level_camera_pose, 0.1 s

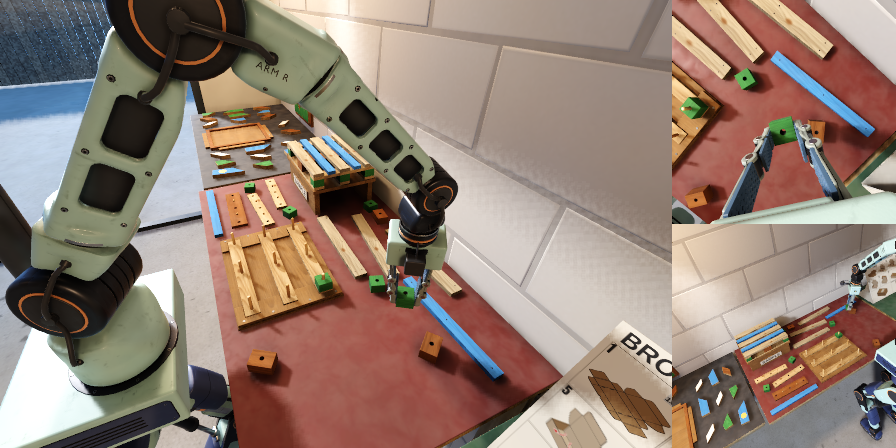R 139 508 454, 3 99 14, 98 -1 -19, 35. Base. Camera 630, -1 59 81, 100 1 0
R535627364503599514598499481035 B500500500

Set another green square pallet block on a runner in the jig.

R522627368500599515600501494001
